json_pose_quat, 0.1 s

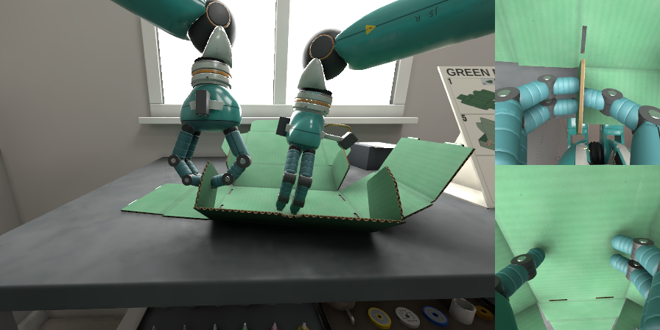R 530 -33 19, -1 20 -98, -100 5 2, 70, tips 0 -44 144, 12 43 144, -12 43 145. L 459 91 52, -21 1 -98, -5 -100 0, 0, tips 0 10 129, 12 -5 131, -12 -5 130. Base. Camera 188 9 153, 97 9 -23, 9 -100 0
{"right": {"position": [0.530, -0.033, 0.019], "rotation": [0.068, -0.683, 0.723, 0.077], "gripper": 0.070, "thumb": [0.000, -0.044, 0.144], "index": [0.012, 0.043, 0.144], "middle": [-0.012, 0.043, 0.145]}, "left": {"position": [0.459, 0.091, 0.052], "rotation": [0.001, -0.994, 0.026, 0.104], "gripper": 0.000, "thumb": [0.000, 0.010, 0.129], "index": [0.012, -0.005, 0.131], "middle": [-0.012, -0.005, 0.130]}, "base": [0.000, 0.000, 0.000]}

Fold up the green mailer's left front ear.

{"right": {"position": [0.530, -0.033, 0.003], "rotation": [0.074, -0.683, 0.723, 0.072], "gripper": 0.069, "thumb": [0.000, -0.044, 0.145], "index": [0.012, 0.041, 0.148], "middle": [-0.012, 0.043, 0.146]}, "left": {"position": [0.482, 0.090, 0.042], "rotation": [0.002, -0.994, 0.025, 0.109], "thumb": [0.000, -0.004, 0.119], "index": [0.012, 0.008, 0.122], "middle": [-0.012, 0.007, 0.122]}}
